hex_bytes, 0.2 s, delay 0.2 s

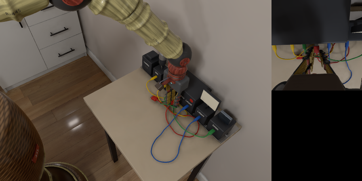R 152 771 557, 5 100 3, 59 0 -80, 20. Camera 828, -1 78 63, 100 1 0

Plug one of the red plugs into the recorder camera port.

8267FD8047FD7FB839EB1
